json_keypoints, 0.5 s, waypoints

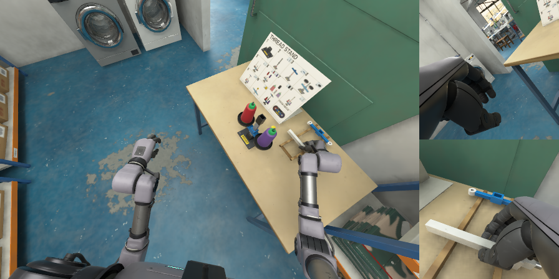R 562 -448 32, 34 26 -91, 61 -79 0, 14, tips 15 32 125, 22 61 126, 5 61 126, -11 40 66, -27 38 60. L 409 291 120, 43 6 -90, -90 -4 -43, 25, tips 15 -27 124, 22 -67 125, 5 -67 125, -11 -40 66, -27 -38 59. Base. Head 9 67. Camera 218 9 739, 39 6 -92, 16 -99 0
{"right": {"points": [522.2, -479.1, 140.8, 552.2, -434.5, 32.2, 572.7, -461.4, 32.1], "thumb": [15.0, 32.5, 124.6], "index": [21.7, 61.0, 125.8], "middle": [5.0, 61.5, 125.7], "ring": [-11.3, 40.1, 66.1], "little": [-27.1, 37.8, 59.8]}, "left": {"points": [357.6, 284.0, 228.0, 388.5, 289.9, 110.1, 428.8, 291.8, 129.2], "thumb": [14.5, -27.0, 124.2], "index": [22.2, -66.8, 125.3], "middle": [5.0, -66.5, 125.4], "ring": [-11.3, -40.2, 66.2], "little": [-27.0, -37.6, 59.2]}, "base": [0.0, 0.0, 0.000], "head": [0.160, 1.163]}

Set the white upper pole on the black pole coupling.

{"right": {"points": [522.2, -479.2, 140.9, 556.4, -440.0, 32.2, 568.6, -455.9, 32.2], "thumb": [18.3, 63.7, 111.3], "index": [20.5, 43.8, 119.7], "middle": [5.0, 45.4, 118.8], "ring": [-11.3, 40.1, 63.1], "little": [-27.1, 37.8, 57.8]}, "left": {"points": [357.4, 283.9, 228.3, 388.4, 289.8, 110.4, 428.6, 291.7, 129.4], "thumb": [14.6, -26.9, 124.2], "index": [21.9, -66.8, 125.3], "middle": [5.0, -66.6, 125.3], "ring": [-11.6, -40.8, 65.6], "little": [-27.1, -37.5, 59.3]}}
